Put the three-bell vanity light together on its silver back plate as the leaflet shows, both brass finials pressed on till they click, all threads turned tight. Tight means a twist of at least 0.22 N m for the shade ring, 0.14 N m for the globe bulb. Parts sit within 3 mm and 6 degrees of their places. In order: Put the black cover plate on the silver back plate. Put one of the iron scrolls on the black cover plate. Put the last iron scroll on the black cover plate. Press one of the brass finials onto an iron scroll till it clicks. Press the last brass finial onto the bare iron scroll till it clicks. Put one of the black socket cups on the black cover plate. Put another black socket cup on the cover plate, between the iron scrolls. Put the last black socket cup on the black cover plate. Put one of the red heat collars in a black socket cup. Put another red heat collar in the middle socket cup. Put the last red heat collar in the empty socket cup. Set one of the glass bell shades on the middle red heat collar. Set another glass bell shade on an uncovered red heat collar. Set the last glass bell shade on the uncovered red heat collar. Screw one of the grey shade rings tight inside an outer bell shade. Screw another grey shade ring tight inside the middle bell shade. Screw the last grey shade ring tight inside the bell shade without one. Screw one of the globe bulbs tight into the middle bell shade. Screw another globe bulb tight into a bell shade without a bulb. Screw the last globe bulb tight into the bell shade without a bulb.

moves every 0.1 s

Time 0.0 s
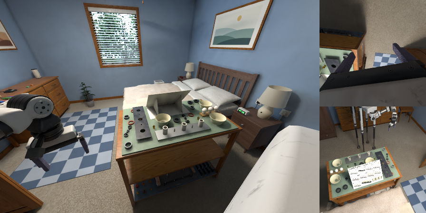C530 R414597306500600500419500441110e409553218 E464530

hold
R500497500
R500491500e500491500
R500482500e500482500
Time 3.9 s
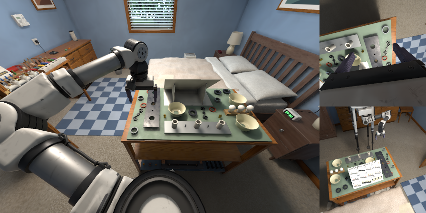C545 R479591344499600500400499499110e421546273 E500545

B511489481
hold
hold
hold
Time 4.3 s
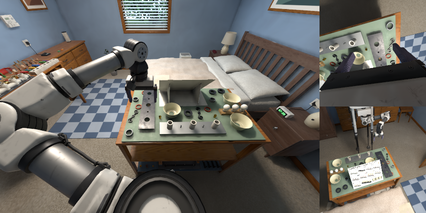C545 R479591344500600500400500499110e424546275 E500545

hold
hold
hold
hold
R497500519500488500460
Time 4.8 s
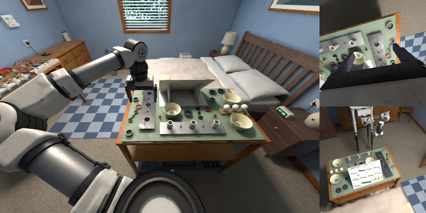C545 R479591344500600500400500499110e423546275 E500545

R495500539500475500460
R493500556500462500460
R492500562500453500500
R491500563500448500500
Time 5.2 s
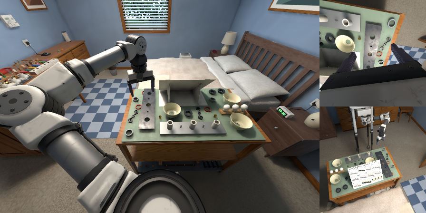C545 R476591363500600499412500453094e431544287 E500545

R491501560501446501463
R492506556501446501500
R493512553501446501500
R493521548501446500500
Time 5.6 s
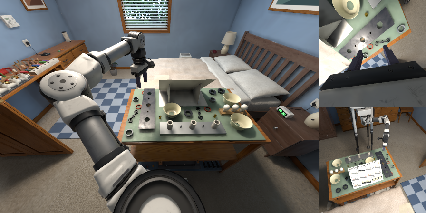C545 R472593386500600499468499405057e443544303 E500545

R494530543501445501500
R494538536501445501500
R496544530501446501500
R497549524501446500500
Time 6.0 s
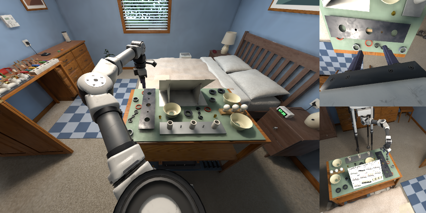C545 R469607401500600499542499409057e452552314 E500545

R498554519501446500500
R497559514500445500500
R498561511500447501500
R499559507500455501500e506524507
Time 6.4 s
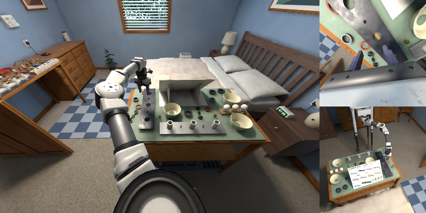C545 R468630407500600499593499463057e456563319 E500545

R500552504501464500500
R500538502501476500500
R499525501501486500500
R500512501
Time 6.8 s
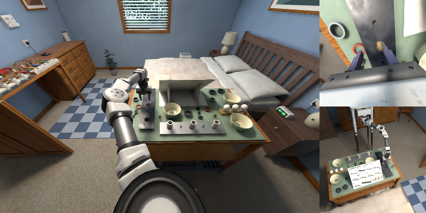C545 R468647409500600500600500500057e457570321 E500545

R500504500500498500500
hold
hold
R495505495
